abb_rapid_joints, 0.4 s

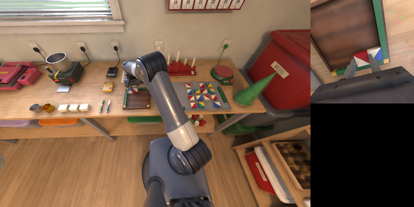R joints -30 60 57 0 63 30, 569 292 38, 0 0 -100, 1 100 0, 39. Torso joints 535. Base. Camera 11 151 687, 54 -3 -84, -5 -100 0
MoveAbsJ [-29.7,59.5,57.4,0.1,62.9,30.5], vmax, fine, tool0;
g_MoveTo 38.9;
Set_torso [535.0];
Set_base [0.0,0.0,0.0];

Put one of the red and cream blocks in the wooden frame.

MoveAbsJ [-29.7,59.3,57.9,0.1,62.1,30.4], vmax, fine, tool0;
g_MoveTo 50.3;
